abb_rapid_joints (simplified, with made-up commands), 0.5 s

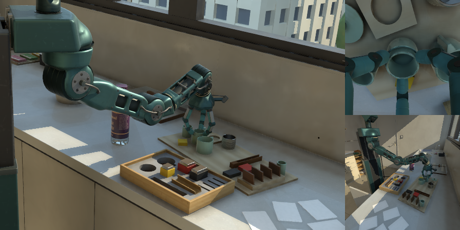R joints -28 57 55 18 -76 153, 620 319 929, 1 0 -100, -56 -83 -1, 42, tips 0 -29 152, 25 15 152, -26 15 152. Torso joints 614. Base. Camera -145 -1353 1663, 34 87 -35, 94 -34 7
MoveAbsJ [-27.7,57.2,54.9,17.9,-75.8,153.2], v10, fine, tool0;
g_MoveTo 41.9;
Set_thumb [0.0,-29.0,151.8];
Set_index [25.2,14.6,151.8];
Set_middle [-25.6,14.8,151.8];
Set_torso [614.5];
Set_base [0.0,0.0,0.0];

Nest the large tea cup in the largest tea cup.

MoveAbsJ [-28.0,59.0,55.9,17.8,-78.5,153.8], v50, fine, tool0;
g_MoveTo 48.3;
Set_thumb [0.0,-31.9,152.0];
Set_index [28.6,16.4,152.2];
Set_middle [-28.3,16.2,152.2];
